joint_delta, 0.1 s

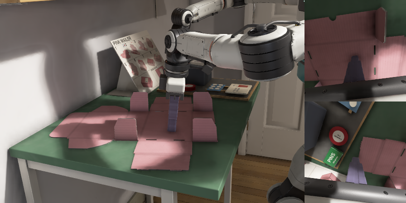R joints 90 51 -101 94 -98 71 -135, 529 -279 847, 16 1 -99, 0 100 1, 0. L joints 73 20 -84 83 -108 81 -117, 520 45 816, 11 -10 -99, 0 99 -10, 0. Torso joints 343. Camera 481 903 1200, 10 -94 -33, -99 -9 -5

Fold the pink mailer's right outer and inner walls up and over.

R501499496501494497503500 L495499497496496494499501 T499
